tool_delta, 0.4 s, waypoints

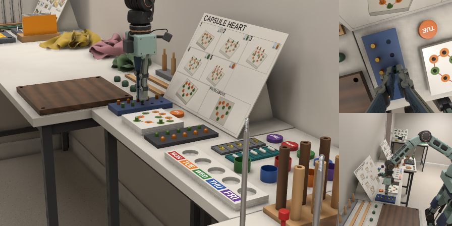R -83 481 1625, 1 100 0, 46 -1 -89, 7. Base. Camera 535, 0 32 95, 100 0 0

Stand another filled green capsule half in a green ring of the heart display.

R500542481500500500493 B500500500
